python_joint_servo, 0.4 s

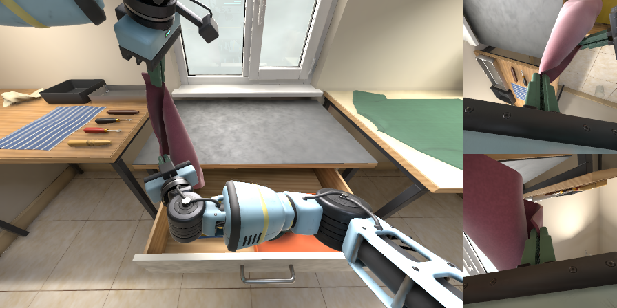R joints 99 0 -86 100 -16 -67 79, 553 193 298, 85 52 -11, -52 85 -1, 3. L joints 158 22 -93 86 -93 108 -43, 592 157 505, 41 34 -85, -91 25 -34, 3. Torso joints 259. Base. Head 0 43. Camera 241 0 612, 73 0 -68, 0 -100 0
right.servo_j([1.730, 0.001, -1.509, 1.737, -0.282, -1.166, 1.376])
right.gripper.move(0.003)
left.servo_j([2.751, 0.384, -1.619, 1.497, -1.632, 1.877, -0.751])
left.gripper.move(0.003)
torso.move(0.259)
base.move(0.000, 0.000, 0.000)
head.move(-0.001, 0.750)

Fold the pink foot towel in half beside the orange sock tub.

right.servo_j([1.754, 0.019, -1.505, 1.779, -0.209, -1.173, 1.323])
right.gripper.move(0.000)
left.servo_j([2.729, 0.390, -1.589, 1.457, -1.572, 1.890, -0.597])
left.gripper.move(0.000)
